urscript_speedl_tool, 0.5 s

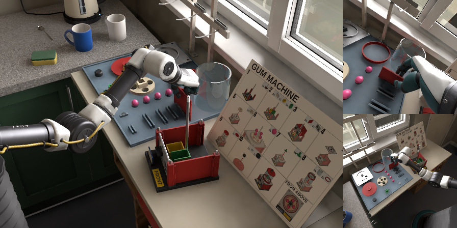R 40 878 1103, -5 98 17, 85 -5 52, 17, tips 15 31 124, 23 63 125, 6 62 125, -10 40 66, -21 39 59. Base. Camera 969, 0 66 75, 100 0 0

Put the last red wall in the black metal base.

speedl(in_tool([-0.001, 0.000, 0.000, 0.00, 0.00, 0.00]), a=5)
rq_move(241)
set_thumb([0.000, 0.014, 0.000])
set_index([-0.003, -0.006, 0.000])
set_middle([-0.002, -0.012, -0.002])
set_ring([0.000, 0.000, 0.000])
set_little([0.000, 0.000, 0.000])
set_base([0.000, 0.000, 0.000])
